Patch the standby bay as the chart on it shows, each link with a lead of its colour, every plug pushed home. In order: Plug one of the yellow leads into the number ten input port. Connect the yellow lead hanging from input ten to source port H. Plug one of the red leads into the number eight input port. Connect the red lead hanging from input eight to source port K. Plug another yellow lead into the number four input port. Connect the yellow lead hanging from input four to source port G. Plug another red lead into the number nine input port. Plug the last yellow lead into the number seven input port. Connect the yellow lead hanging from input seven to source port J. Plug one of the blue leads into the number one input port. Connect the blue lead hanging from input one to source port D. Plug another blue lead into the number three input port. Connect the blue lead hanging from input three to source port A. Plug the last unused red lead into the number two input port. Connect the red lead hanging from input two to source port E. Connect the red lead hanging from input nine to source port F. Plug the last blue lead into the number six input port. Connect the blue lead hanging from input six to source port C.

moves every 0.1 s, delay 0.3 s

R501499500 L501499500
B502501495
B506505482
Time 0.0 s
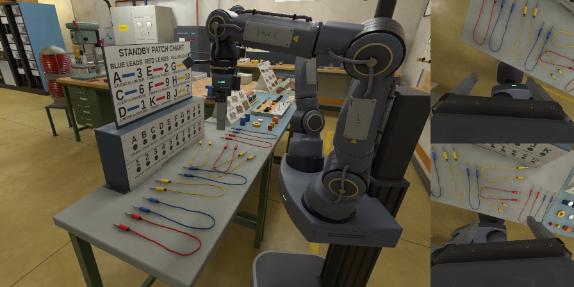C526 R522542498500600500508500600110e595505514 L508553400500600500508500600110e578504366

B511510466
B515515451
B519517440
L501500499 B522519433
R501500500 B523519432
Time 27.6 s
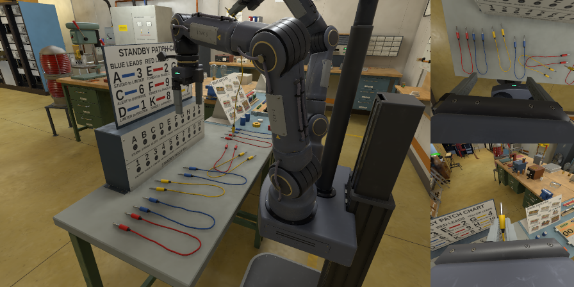C526 R519480522440549563572500569012e610504501 L483553430500600500544500590110e535504373

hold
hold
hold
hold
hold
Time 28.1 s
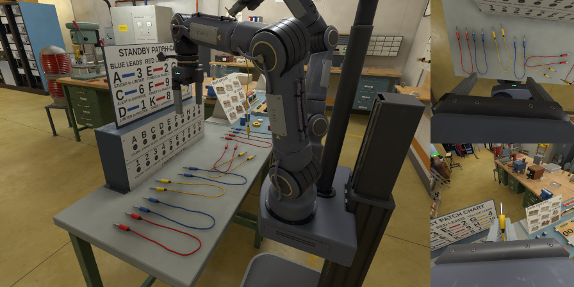C526 R519480522440549563572500569012e610504501 L483553430500600500544500590110e535504373

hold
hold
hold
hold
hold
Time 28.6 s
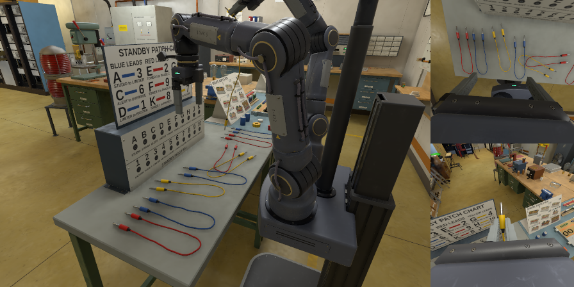C526 R519480522440549563572500569012e610504501 L483553430500600500544500590110e535504373

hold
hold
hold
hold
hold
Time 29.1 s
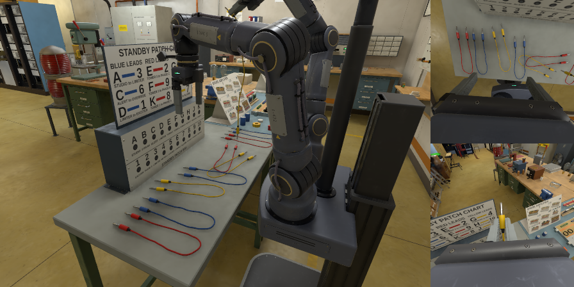C526 R519480522440549563572500569012e610504501 L483553430500600500544500590110e535504373

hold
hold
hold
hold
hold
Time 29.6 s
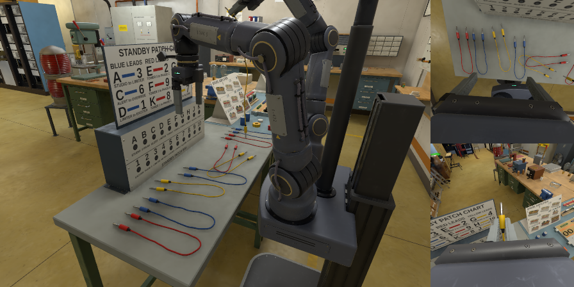C526 R519480522440549563572500569012e610504501 L483553430500600500544500590110e535504373

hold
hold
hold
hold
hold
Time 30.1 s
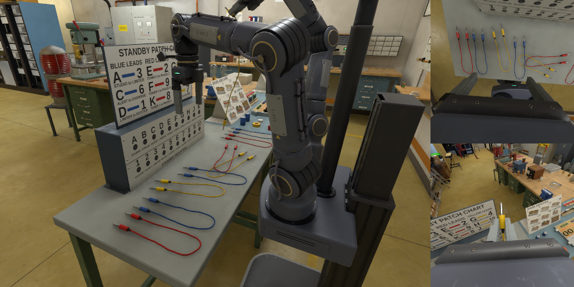C526 R519480522440549563572500569012e610504501 L483553430500600500544500590110e535504373

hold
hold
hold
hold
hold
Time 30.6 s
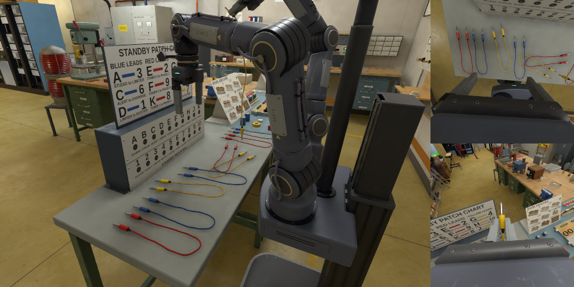C526 R519480522440549563572500569012e610504501 L483553430500600500544500590110e535504373

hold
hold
R492499491500494500500
R483499482500488500500
R476500477501484500500
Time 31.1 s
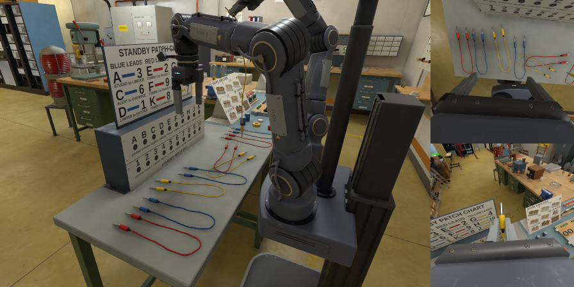C526 R519480522440549563572500569012e610504501 L483553430500600500544500590110e535504373

R473500474501482500500
R473500473500481500500
R473500472500481500500
R473500472500481500500
R472500471500480500500
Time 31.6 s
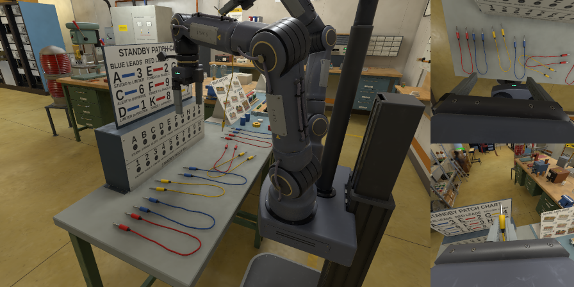C526 R506480511425549544550500587012e606504501 L483553430500600500544500590110e535504373

R473501471500480501500
R473502472500481501500
R474504473500481500500
R474508472500481500500
R474515473500481500500
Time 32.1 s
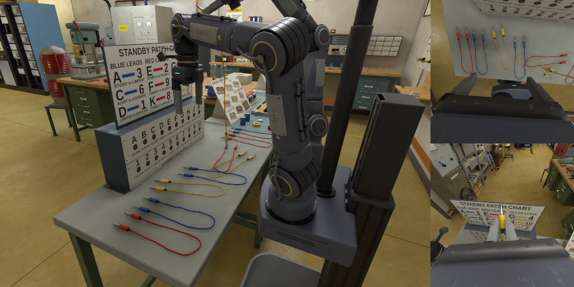C526 R491481496414549515516499599012e599503500 L483553430500600500544500590110e535504373

R476523476500483500500
R483536486500490498500
R494546500500498496500
R504548515500507495500
R510544526500513494500
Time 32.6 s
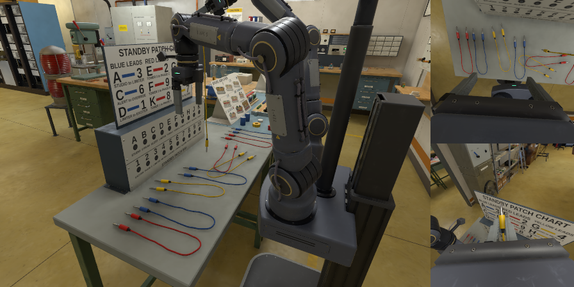C526 R477492484415551489487499599012e592504501 L483553430500600500544500590110e535504373

R512539531500517493500
R513535533500518492500
R514530532500518493500
R514528533499518494500
R515526532499518494500
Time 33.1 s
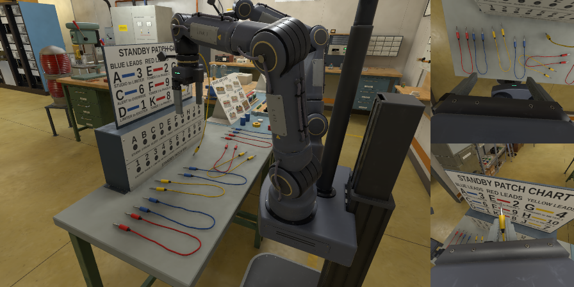C526 R481515496420560507509500600012e601504503 L483553430500600500544500590110e535504373

R515525531499518494500
R515525532498519495500
R515524532497519495500
R515524531497518495500
R515525530497518495500
